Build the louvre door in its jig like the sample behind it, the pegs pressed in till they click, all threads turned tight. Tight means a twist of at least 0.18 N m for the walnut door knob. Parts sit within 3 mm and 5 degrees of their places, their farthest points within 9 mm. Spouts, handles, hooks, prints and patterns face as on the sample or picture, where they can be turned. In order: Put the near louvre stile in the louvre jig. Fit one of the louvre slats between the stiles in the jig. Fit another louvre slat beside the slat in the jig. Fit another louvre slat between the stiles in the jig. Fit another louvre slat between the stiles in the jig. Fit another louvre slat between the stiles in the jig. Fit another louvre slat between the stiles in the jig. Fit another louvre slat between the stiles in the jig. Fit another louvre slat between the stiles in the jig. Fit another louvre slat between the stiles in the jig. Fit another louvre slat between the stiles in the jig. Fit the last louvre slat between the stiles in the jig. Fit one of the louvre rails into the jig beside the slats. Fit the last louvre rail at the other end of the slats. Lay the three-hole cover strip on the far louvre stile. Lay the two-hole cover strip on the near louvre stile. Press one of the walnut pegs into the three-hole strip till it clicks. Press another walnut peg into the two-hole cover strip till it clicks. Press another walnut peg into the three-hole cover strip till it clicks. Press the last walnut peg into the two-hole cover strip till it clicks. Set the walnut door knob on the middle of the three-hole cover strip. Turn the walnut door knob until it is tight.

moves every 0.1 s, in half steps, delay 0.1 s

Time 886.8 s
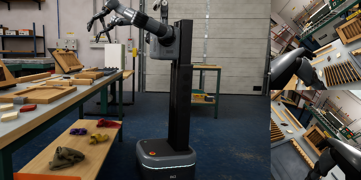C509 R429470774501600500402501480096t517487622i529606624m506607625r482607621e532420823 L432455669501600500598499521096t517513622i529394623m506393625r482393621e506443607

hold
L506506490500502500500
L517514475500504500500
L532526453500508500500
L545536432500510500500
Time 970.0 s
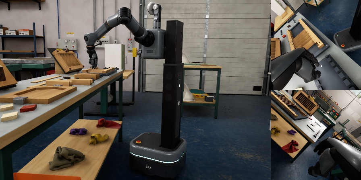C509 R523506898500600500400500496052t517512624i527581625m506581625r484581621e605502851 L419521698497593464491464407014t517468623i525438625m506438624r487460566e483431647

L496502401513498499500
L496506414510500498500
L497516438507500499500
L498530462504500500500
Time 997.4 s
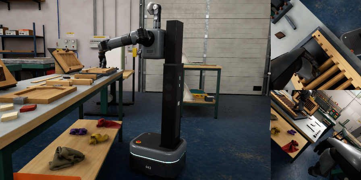C509 R523506898500600500400500496052t517512624i527581625m506581625r484581621e605502851 L423532794495576435492435425002t516463623i524445625m506445624r486457557e442479721

L500480511t500502500i500498500m500498500
L502462516t500502500i500498500m500498500
L501448507t500505499i501494499m500495499r500501501
L501442487502500501500t500504500m500495500r500501505
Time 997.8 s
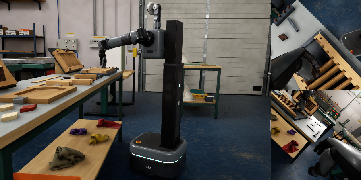C509 R523506898500600500400500496052t517512624i527581625m506581625r484581621e605502851 L423527796495576435492435425007t516465623i524442625m506443624r486457557e442477723

L498456454504498500500r500503507
L496478420507498499500i500499500r500502507
L494494398509500499500t501500500r500501505
L494500389509500499500r500500503e504500376
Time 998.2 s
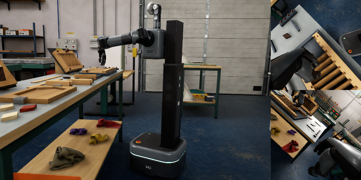C509 R523506898500600500400500496052t517512624i527581625m506581625r484581621e605502851 L422519785495578438492438422015t516469623i525437625m506438624r487460564e440475713

L495502386510500498500e514492372
L496502388510500498500r500500501
L496504388510498498500
L495504387510498498500
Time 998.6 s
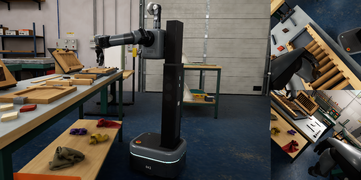C509 R523506898500600500400500496052t517512624i527581625m506581625r484581621e605502851 L421519760495583445492445417014t517469623i525438625m506438624r487460566e443474685

L493502387509500499500
L495502387509500499500
L496502388510498498500
L496502390510498498500
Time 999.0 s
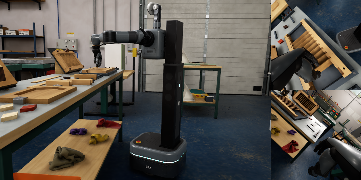C509 R523506898500600500400500496052t517512624i527581625m506581625r484581621e605502851 L420520736496587452492451413014t517469623i525438625m506438624r487460566e455467661

L494502389512500498500
L493502387511500500500
L495502387509498499500
L495502387510498498500
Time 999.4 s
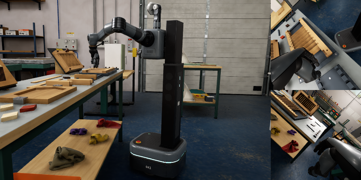C509 R523506898500600500400500496052t517512624i527581625m506581625r484581621e605502851 L419521712496591459492459409014t517469623i525438625m506438624r487460566e472447647

L493502387510500498500
L493502387509500499500
L495502387511500500500
L495502387512500498500
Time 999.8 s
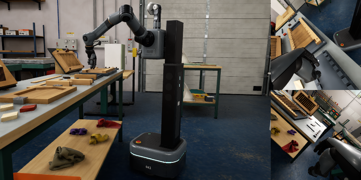C509 R523506898500600500400500496052t517512624i527581625m506581625r484581621e605502851 L418521687497594466493466406014t517469623i525438625m506438624r487460566e484428649

L495502387510500498500
L496504390509500499500
L496504401509500499500
L496504416507500499500
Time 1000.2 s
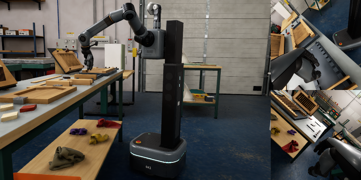C509 R523506898500600500400500496052t517512624i527581625m506581625r484581621e605502851 L417522664498597474493474404014t517469623i525438625m506438624r487460566e488425649

L497516438504500500500
L497528460503500499500
L499536480
L500540494
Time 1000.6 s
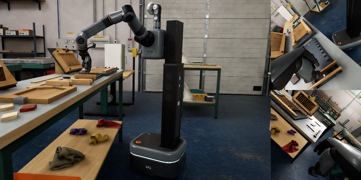C509 R523506898500600500400500496052t517512624i527581625m506581625r484581621e605502851 L416526652498598478493478403014t517469623i525438625m506438624r487460566e486429647

L500534500
L499524502
L500512500
hold
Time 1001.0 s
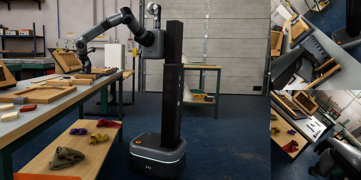C509 R523506898500600500400500496052t517512624i527581625m506581625r484581621e605502851 L416533652499597478493478403014t517469623i525438625m506438624r487460566e484432646

hold
hold
Lt500496500i500505500m500504500
hold
Li500505500m500505500
